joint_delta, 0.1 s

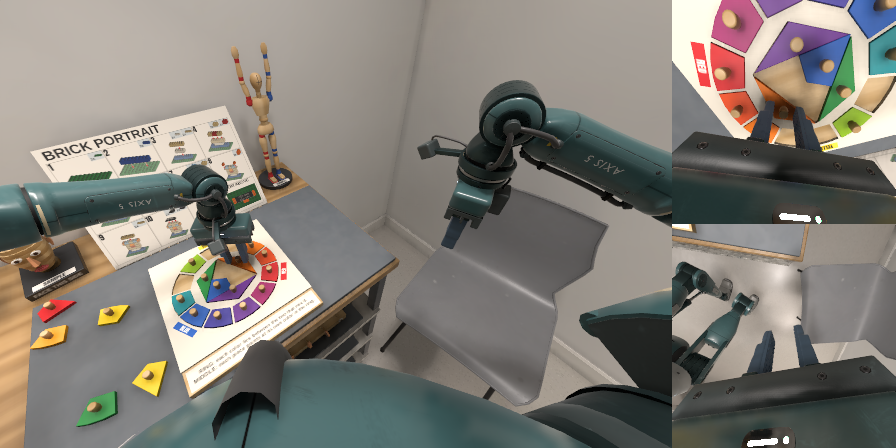R joints 62 69 -51 126 -90 106 9, 352 -291 205, 0 0 -100, 71 -70 0, 28. L joints 89 24 -109 79 -87 70 -135, 520 121 55, 0 0 -100, 17 99 0, 28. Torso joints 402. Base. Camera 108 -20 532, 69 -17 -71, -24 -97 0

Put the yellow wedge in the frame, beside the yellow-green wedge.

L513510505514503509505502
